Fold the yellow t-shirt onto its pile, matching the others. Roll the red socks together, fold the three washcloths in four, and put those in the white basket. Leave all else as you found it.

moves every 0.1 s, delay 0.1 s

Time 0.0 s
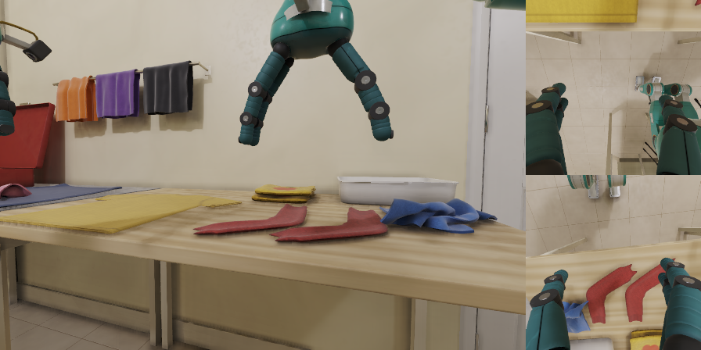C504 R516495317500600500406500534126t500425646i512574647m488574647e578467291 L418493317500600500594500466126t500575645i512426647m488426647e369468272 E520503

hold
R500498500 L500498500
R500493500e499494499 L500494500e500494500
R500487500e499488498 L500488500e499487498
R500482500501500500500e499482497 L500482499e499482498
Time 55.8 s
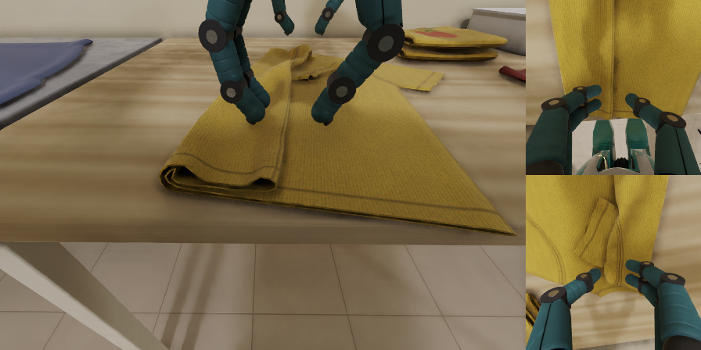C539 R513515365500600500401500516034t500474645i512525647m488525647e567457313 L502519296497600500599503483033t500526646i512476646m488475647e431458313 E500540

hold
R501505501 L500503500500500501500
R502510501 L500506500
R502514500500500501500 L500508500
R502514500 L500509499
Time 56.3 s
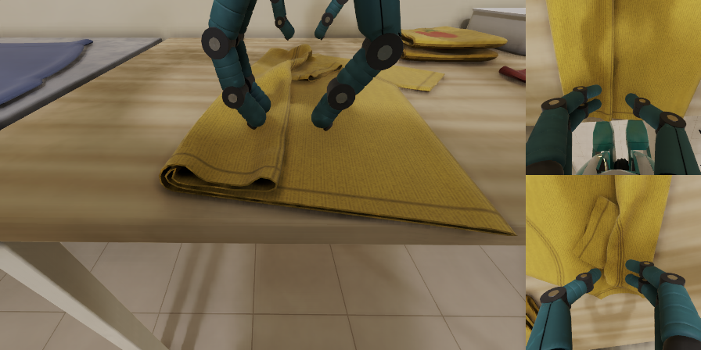C539 R514517366500600500401500516034t500474645i512525647m488525647e567458313 L502520296496600500599504483033t500526646i512476646m488475647e431459313 E500540

R502514500 L500509499501500500500e501501500
R501511500500500501500 L500507500
R500507500 L500504500
hold
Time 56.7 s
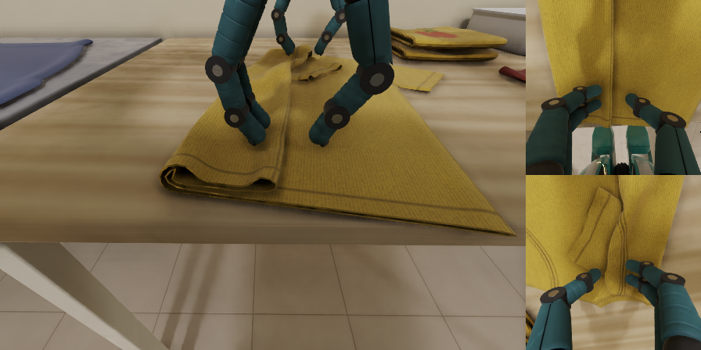C539 R514523366498600500401498516034t500474645i512525647m488525647e568461313 L502523295496600501598504483033t500526646i512476646m488475647e432460313 E500540

R500500500
L500500500
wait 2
R500501500 L500501500
hold
R500501500 L500501500
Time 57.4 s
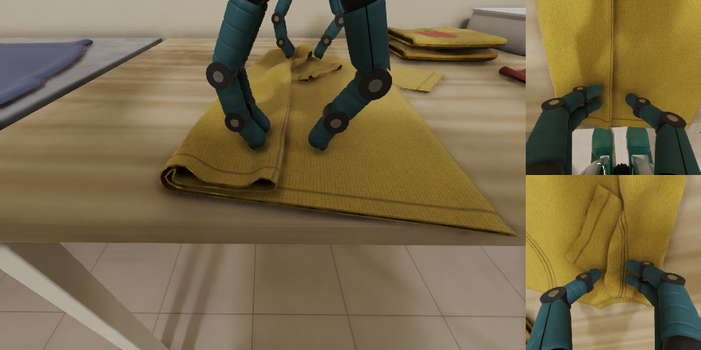C539 R514524366498600500401498517034t500474645i512525647m488525647e568462313 L502524295496600501599504483033t500526646i512476646m488475647e432461313 E500540

R500501500 L500501500
R500502500 L500502500
hold
R500501500t500498500i500502500m500503500 L500501500t500502500i500498500m500498500
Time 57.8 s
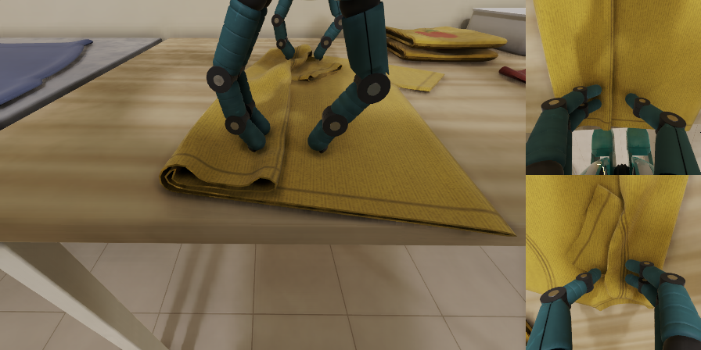C539 R514524366498600500401498517034t500474645i512525647m488525647e568462313 L502525295496600501599504483033t500526646i512476646m488475647e432461313 E500540

R499501500 L499501500
R498502501t500496500i500504500m500504500 Lt500503500i500497500m500497500
R497501501t500496500i500504500m500504500 L498501501
R497501501i500504500 L498501501t500503500i500497500m500497500
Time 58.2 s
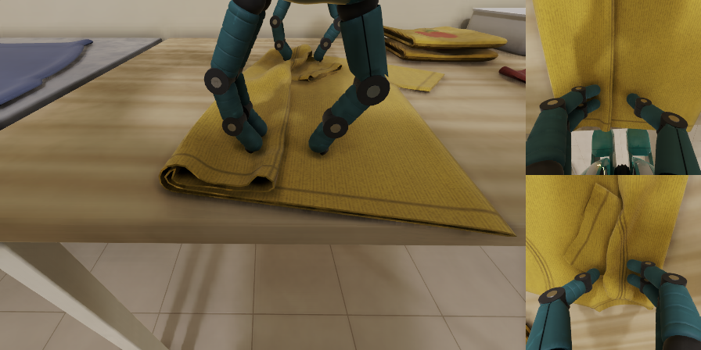C539 R514525366498600500401498516041t500470646i512528647m488528647e567463313 L501525296496600501599504483039t500529646i512473646m488473647e431461313 E500540

R497501501t500496500i500504500m500504500 L498501500
R497501500i500504500m500504500 L498501500t500503500i500496500m500497500
R497501500t500495500i500504500m500505500 L498501500i500497500
R497501500 L498501500t500503500i500496500m500496500
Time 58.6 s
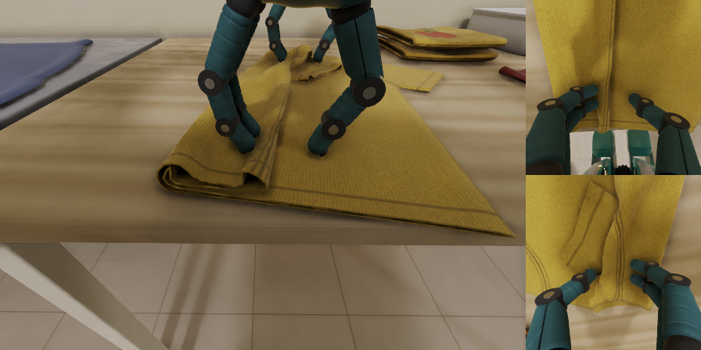C539 R512525366498600500401498517048t500467646i512532647m488532647e567463313 L501526296496600501599504483043t500531646i512470646m488471647e431462313 E500540

R497502501t500495500i500505500m500505500 L498501501m500497500
R497502501 L498501501t500504500i500497500m500496500
R497501501t500495500i500506500m500505500 Li500497500m500496500
R497501501i500504500 L498501500t500505500i500496500m500495500
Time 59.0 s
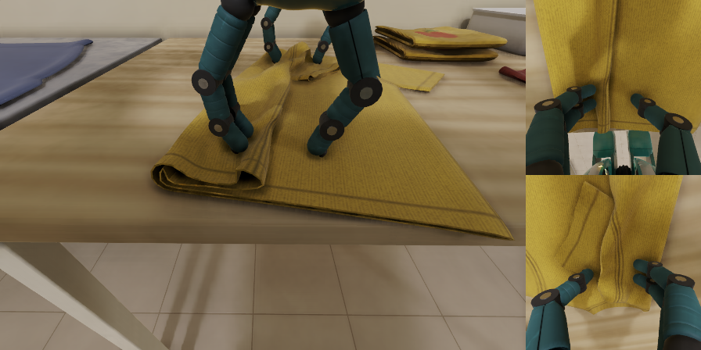C539 R511526366498600500401498516057t500462645i512536647m488537647e565463313 L500526296496600501599504483049t500534646i512467646m488468647e430462313 E500540

R497501500t500495500i500505500m500505500 L498501500i500496500m500495500
R497502500 L498501501t500506500i500494501m500494500
R497502500t500495500i500505500m500505500 Lm500495500
R498501501 L499501500t500506500i500494500m500494500
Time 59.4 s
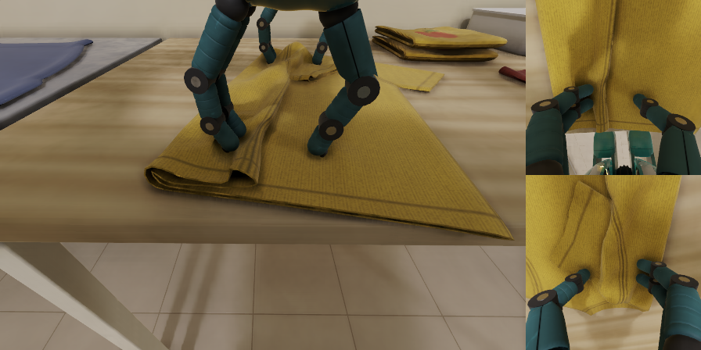C539 R510527366498600500401498516067t500457645i512541647m488541647e564464314 L499526296496600501599504483058t500538645i512463647m488463646e429462313 E500540

R498501501t500494500i500506500m500505500 L498501500t500505500
R497501501t500495500i500504500m500504500 L498500500t500506500i500494500m500495500
R497501501t500492500i500506500m500506500 L498500500t500505500i500495500m500496500
R497501500t500493500m500506500 L498501501t500505500i500495500m500495500
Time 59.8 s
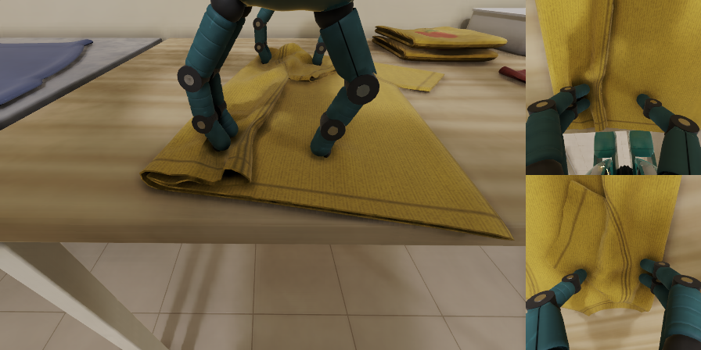C539 R509527367498600500401498517076t500452645i512546647m488545647e562464314 L498526296496600501599504483068t500543645i512458647m488458646e428462313 E500540

R497501500t500491500i500507500m500508500
R497501500t500493499i500507499m500507499 L499501500t500501500i500499500m500499500
Rt500494499 L499500500t500493500i500505500m500506500
Ri500504499 Lt500484498i500512499m500512499
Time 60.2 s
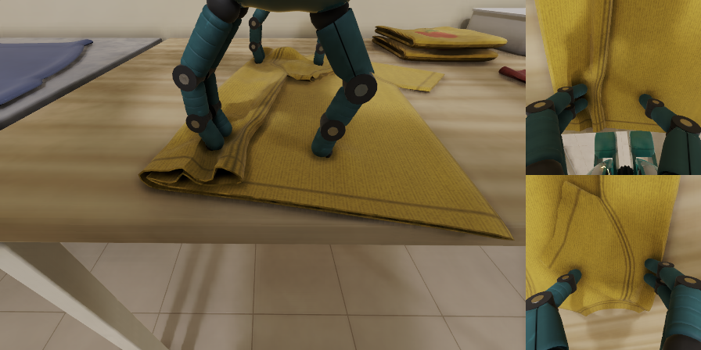C539 R507527367498600500401498516091t500444645i512552647m488553647e561464314 L498526296496600501598504483073t500546645i512456647m488455646e428462313 E500540

Rt500498500i500501500m500499500 Lt500477496i500517498m500518498
Rt500499500i500498500 L500501500t500483497
Rt500501500 Lt500491499i500510499m500510499
Rt500502501m500498501 Lt500497501i500506500m500506500
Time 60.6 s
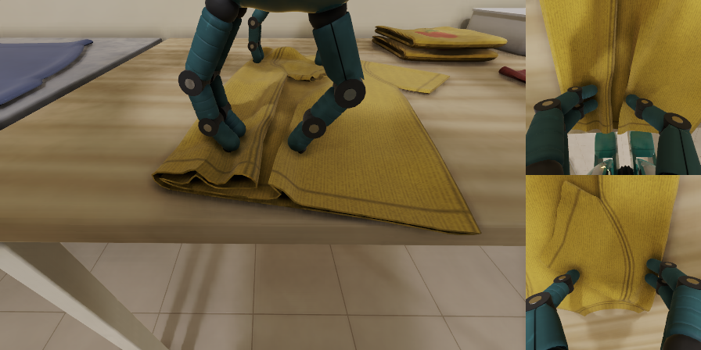C539 R507527367498600500401498516094t500443645i512554646m488553646e561464314 L498526296496600501599504483036t500525642i512471645m488471645e427462312 E500540

Rt500508501i500496501m500495501 Lt500500502m500503501
Rt500513501i500492501m500492501 Lt500501502i500502501
R500501501t500515500i500490501m500490500
hold
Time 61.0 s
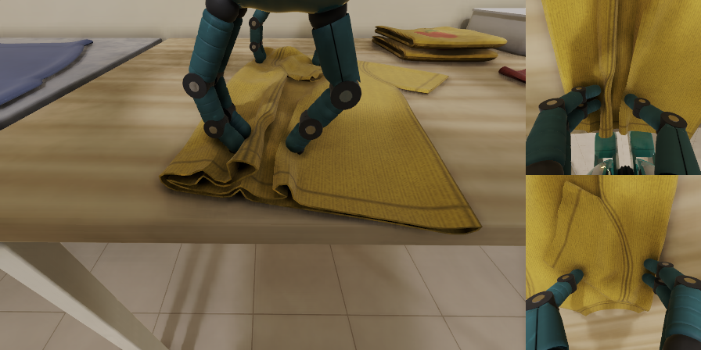C539 R508527367498600500401498517081t500450646i512549647m488548647e561464314 L498526296496600501599504483032t500525644i512475646m488475645e427462313 E500540

Rt500505500i500496500
Lm500500501
Lt500501501
Rt500502500i500497500m500497500
Lt500501500
Rt500501500m500498500
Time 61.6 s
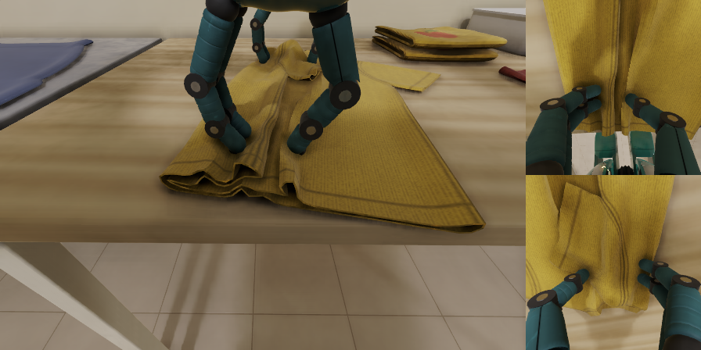C539 R508527367498600500401498516068t500457646i512543647m488542647e561464314 L498526296496600501598504483033t500525645i512475646m488475646e427462313 E500540

Rt500501500
Rm500499500
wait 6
Rt500499500i500500499m500500499 Li500500501
Rt500496500i500504500m500504500 Lt500506501i500495501m500495501
Rt500491500i500510500m500510500 Lt500512501i500488501m500488501
Rt500489500i500511500m500512500 Lt500514500i500486500m500485500
Rt500490500i500510500m500511500 Lt500513500i500486500m500486500
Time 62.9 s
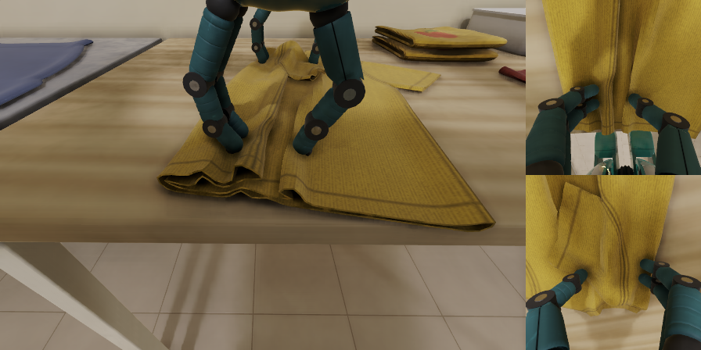C539 R508527367498600500401498516078t500452646i512547647m488547647e561464314 L498526296496600501598504483046t500533646i512469647m488470647e427462313 E500540

Rt500492500i500508500m500508500 Lt500510499i500489499m500489499
Rt500494499i500506499m500503500 Lt500507500i500492500m500492500
Lm500494500
Ri500502499m500499500
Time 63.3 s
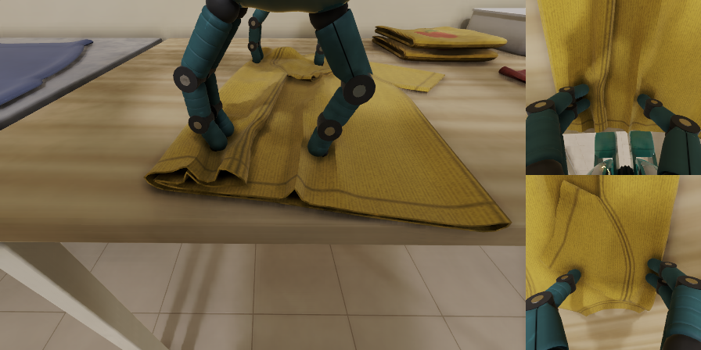C539 R507527367498600500401498516095t500444645i512556647m488555647e561464314 L498526296496600501598504483069t500543645i512457646m488458646e427462313 E500540

Ri500498500 Lt500493500i500505500m500505500
Rt500499500 Lt500484498i500512499m500513499
Lt500475496i500519498m500520498
Rt500500501 Lt500478495i500519497m500519497
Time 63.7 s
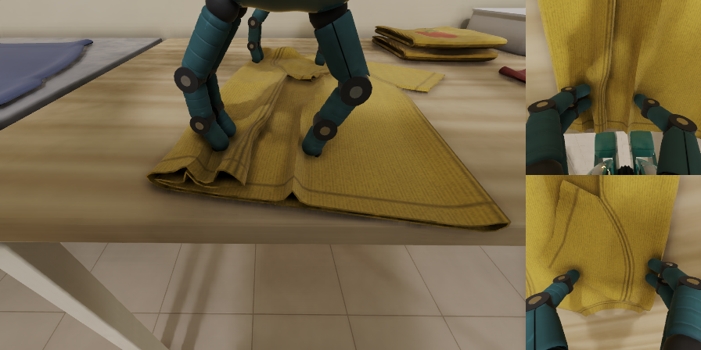C539 R507527367498600500401498516095t500442645i512556646m488554647e561464314 L498526296496600501598504483054t500535645i512463646m488463646e427462312 E500540

Rt500501501 Lt500488498i500513499m500513499
Rt500502501i500497501m500498500 Lt500496501i500507500
Rt500507501i500495501m500496501 Lt500501502
Rt500510501i500492501m500493501 Lt500502502i500501501m500501501
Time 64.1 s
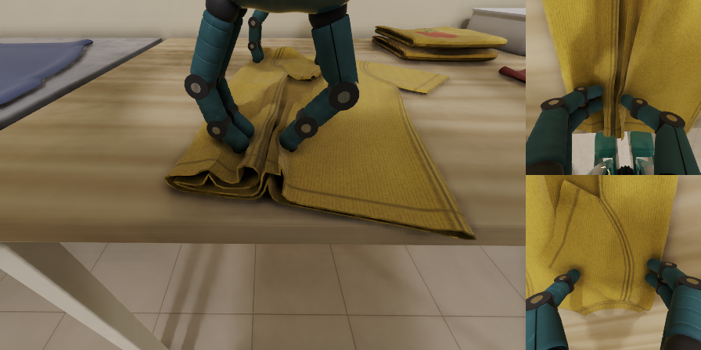C539 R508527367498600500401498516094t500443646i512554647m488554647e561464314 L498526296496600501599504483023t500519642i512478645m488478645e427462312 E500540

Rt500510500
Rt500506500m500496500 Lt500502501i500500501m500500501
Rt500502500i500498500 Lt500502501
hold
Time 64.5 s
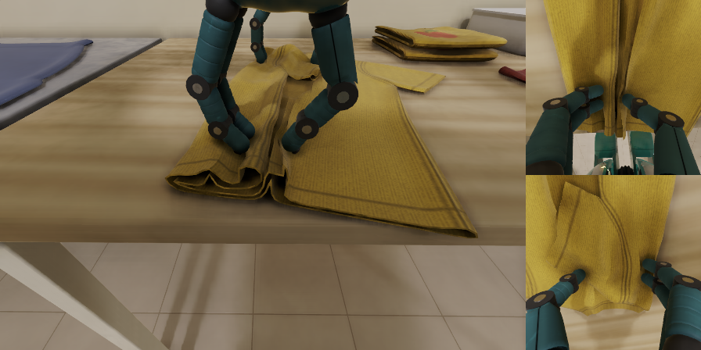C539 R508527367498600500401498516080t500451646i512548647m488548647e561464314 L498526296496600501599504483026t500521644i512478646m488479646e427462313 E500540

hold
Lt500501501i500499501
Lm500499501
hold
Rt500500499
R500501500 Lm500500501
R500499500t500499500i500500499m500501500 L500499500t500501500
R500496500i500501499 L500496500m500499500
R500492500t500499500m500502499 L500493501i500499500
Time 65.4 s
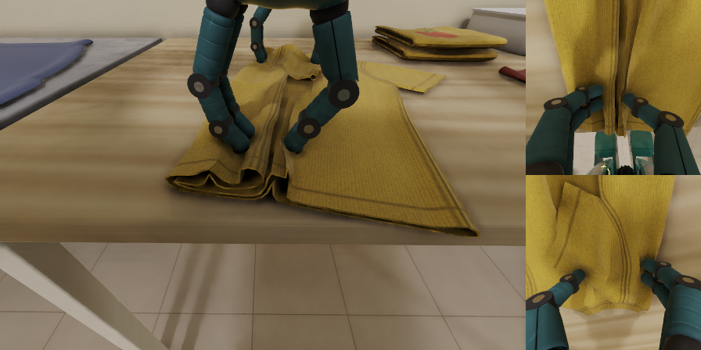C539 R508526367498600500401498516081t500450645i512548647m488548647e561464314 L498526296496600501598505483028t500523645i512478647m488478647e427462313 E500540

R500489500500500499500t500493500i500507500m500507499 L500490501t500507500i500494500m500493500
R500486499t500485500i500515500m500515499 L500487500499500499500t500515500i500485500m500485500
R499485499t500483500i500518500m500518500 L500486500t500522500i500478500m500478500
R500484499t500487500 L500486501t500526500i500474500m500474500
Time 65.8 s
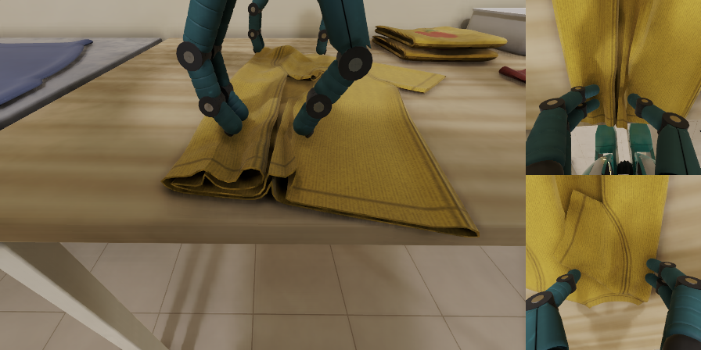C539 R508521367499600500401499517100t500441646i512558647m488557647e561462314 L498521296497600500599503483046t500532645i512469647m488470647e427459312 E500540

R501483498500500499500 L500486501500500499500t500523500i500476500m500476500
R502483497t500497500 L500486501
R503482495t500499500i500501500 L500485501
R505482492 L501485501
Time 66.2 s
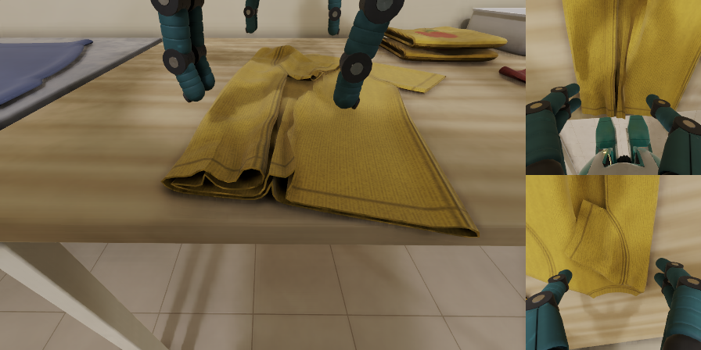C539 R508514366500600500401500517120t500431646i512567647m488568647e562458314 L498514297498600500599502483096t500557646i512444647m488444647e426456312 E500540

R505482490 L501485502499500499500
R506481489e513488497 L501485502t500501500
R507481488e514487497 L500485502
R509481487 L501485502500500499500
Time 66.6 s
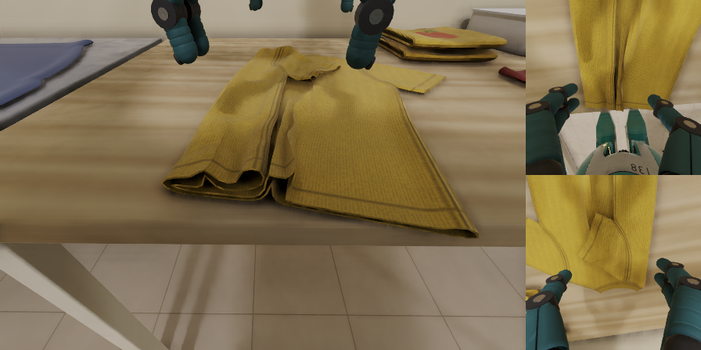C539 R511506361500600500401500517120t500431646i512568647m488568647e567454313 L498508297499600500599501483099t500559646i512442647m488442647e425452312 E500540

R509482486 L501486502
R508481487 L501486503
R507485489500500500500 L501489502
R505490492 L500493501
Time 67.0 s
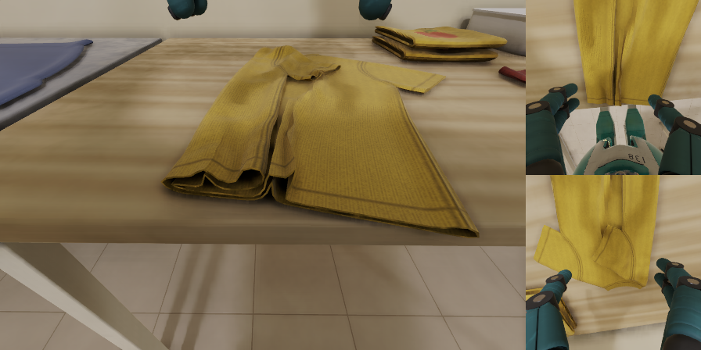C539 R514498356500600500401500517120t500431646i512568647m488568647e573449311 L498502298499600500599500483100t500559646i512442647m488442647e425449311 E500540

R503495495 L500496501
hold
R500499500
hold
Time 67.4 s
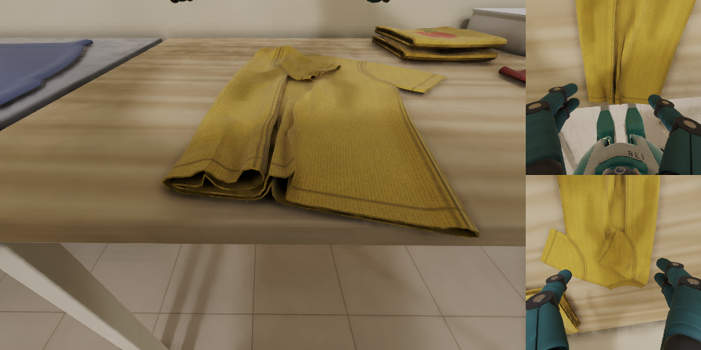C539 R516495354500600501401500517120t500431646i512568647m488568647e576448311 L498500299499600500599501483100t500559646i512442647m488442647e425448311 E500540

hold
R501501499t500507500i500493500m500493500 L502500499t500493500i500505500m500505500
R503501499500501500500t500513500i500488500m500488500 L503500499t500487500i500511500m500511500
R506500499500502500500i500488500m500488500 L504500498
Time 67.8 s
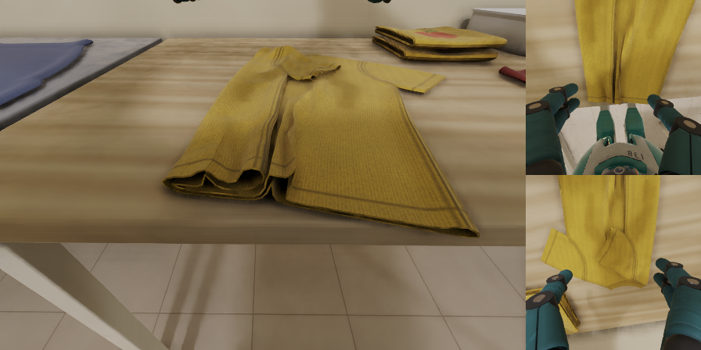C539 R516495354500600500402500517108t500437646i512562647m488562647e577448311 L499500298499600500599501483090t500554646i512446647m488446647e426448311 E500540

R508500499500502500500t500508500i500488500m500489500 L505500498500500499500i500511500m500511500
R511500498500503500500t500504500i500488500m500488500 L507500497t500496500i500511500m500511500
R513500497500504500500t500504500i500488500m500488500 L509501495t500497500i500511500m500511500
R515501497500504500500t500505500i500488500m500488500 L511502494t500495500i500511500m500511500
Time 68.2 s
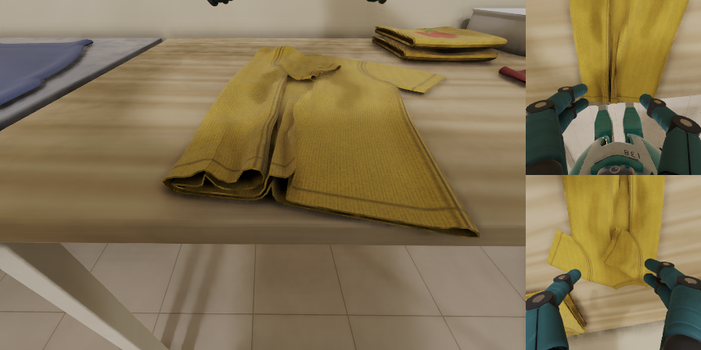C539 R520495353500600501402500521088t500445646i512549647m488550647e579448310 L502500297500600500599500483071t500546646i512458647m488458647e428448312 E500540

R517502497500505500500t500507500i500488500m500488500 L512502494t500493500i500512500m500512500
R518502497500505500500t500509500i500488500m500488500 L512502494t500492500i500512500m500512500
R519502497499505500500t500509500i500488500m500488500 L512502494t500488500i500513500m500513500
R518503496499506500500t500509500i500488500m500488500e515498493 L512503494t500488500i500511500m500511500
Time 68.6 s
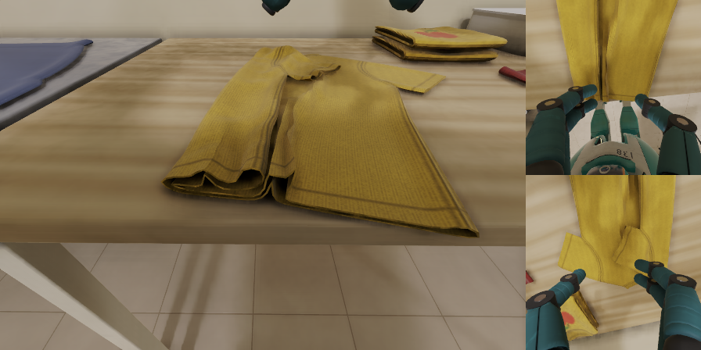C539 R527496352500600501404500528066t500453646i512536647m488536647e586449307 L507501295500600500599500483050t500539646i512471647m488471647e433448312 E500540

R517503496500506500500t500509500i500488500m500488500 L512504494t500488500i500506500m500506500
R517503497500506500500t500511500i500489500m500488500 L512504495t500488500i500504500m500504500
R517504497500505500500t500512500i500495500m500495500 L511504495t500492498i500508498m500508498
R516505497500505500500t500512500i500495500m500495500 L510504495t500497500i500502500m500501500
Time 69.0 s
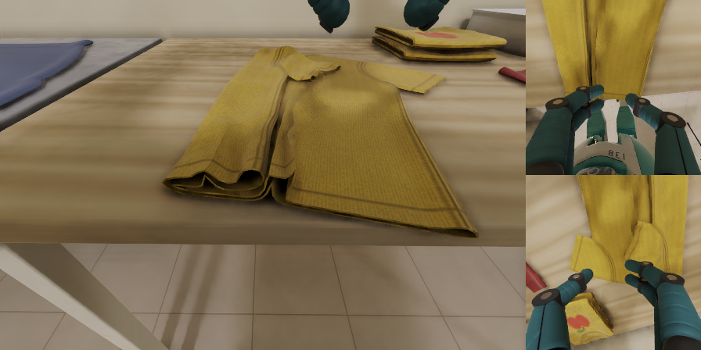C539 R535498350500600500407500537041t500464646i512523647m488523647e593449304 L512503292500600500599500483028t500524646i512479647m488479647e439449313 E500540

R515505498500506500500t500513500m500498500 L510505494t500494498i500505498m500505498
R515505498500506500500t500504499i500495499m500495499 L510506495t500499500i500498500m500498500
R515505498500506500500t500513495i500489496m500489496 L509506495t500499500
R514506497500505500500t500504498i500498499m500498499 L508506495t500501501i500497501m500497501
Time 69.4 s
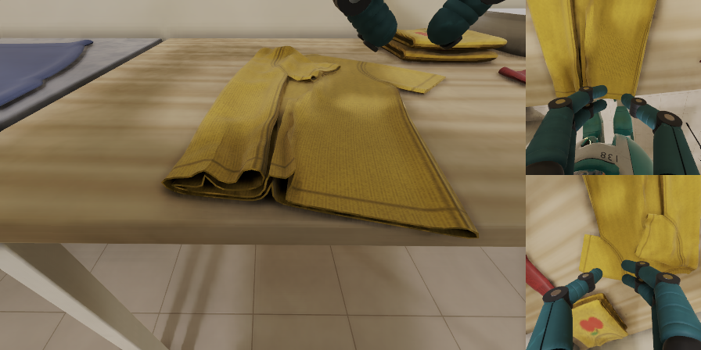C539 R543500349500600500411500546023t500477645i512517646m488517646e599450300 L517505290500600500599500483020t500520645i512482646m488482646e445450312 E500540

R513506497500505500500t500512497i500494498m500494498 L508506496
R513507498500506500500t500498502i500506502m500506502 L508506496
R513507499500506500500 L508506496
R512507498499505500500 L507506497
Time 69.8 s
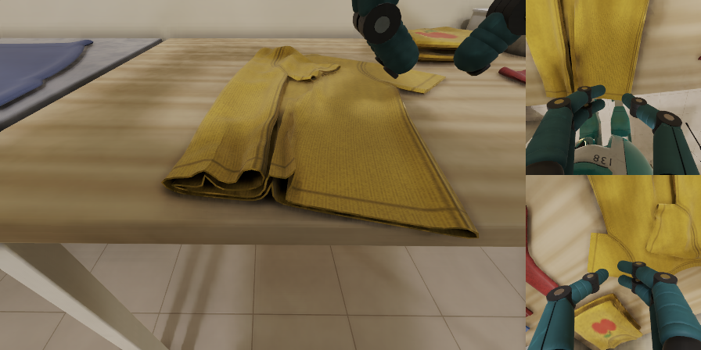C539 R549503348500600500415499553018t500482644i512517646m488517646e604451298 L520508288500600500599500483023t500521645i512481647m488481647e449451312 E500540

R512507498499505499500 L506507497
R511508499500506499500 L505507496
R510508499500506500500 L505507496
R510509499500505500500 L505509497e506502499
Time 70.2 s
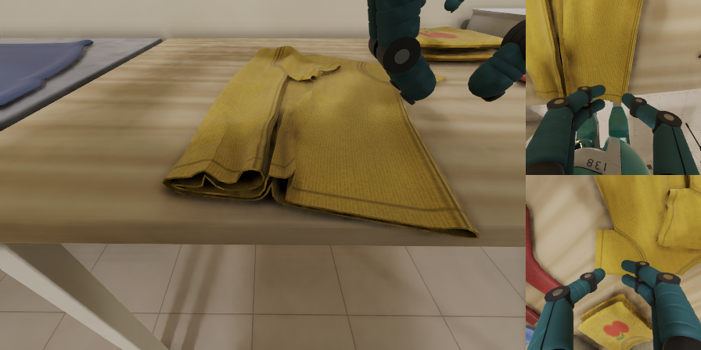C539 R553506347500600500419500559022t500480645i512519646m488519646e606452296 L523511286500600500599500483023t500521645i512481647m488481647e452453312 E500540

R510510499500504500500 L505510497e506503499
R509513499500504500500 L505511498e506504499
R509515499500504500500e506503495 L504512498
R508517499500504500500e505504496 L503512498
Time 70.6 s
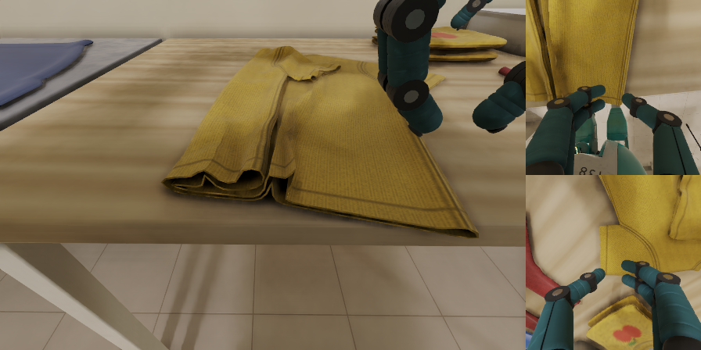C539 R557511347500600500423500564023t500480645i512519646m488519646e609454294 L525515285500600500599500483023t500521645i512481647m488481647e454454312 E500540

R507518500500503500500e505506496 L503512498
R506518500500502500500e503504497 L503511498
R505516500500502500500e503503497 L502509499
R503512500500502500500e502504498 L501507499
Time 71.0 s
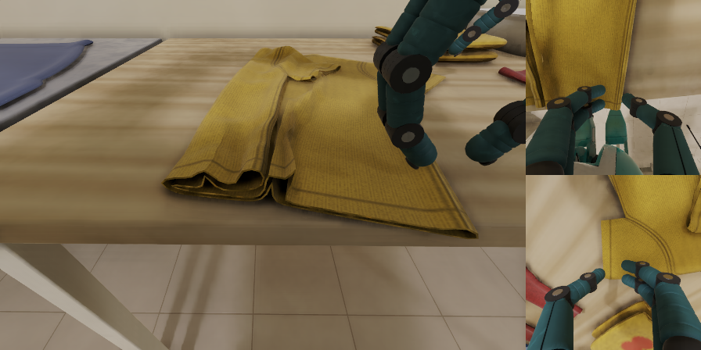C539 R560519347500600500426500568023t500480645i512519646m488519646e611456292 L526520285500600500599500483023t500521645i512481647m488481647e456457311 E500540

R502511499500502500500 L501507498
R501506501 L501504499
R502506499500501500500 L500503500
L500501500
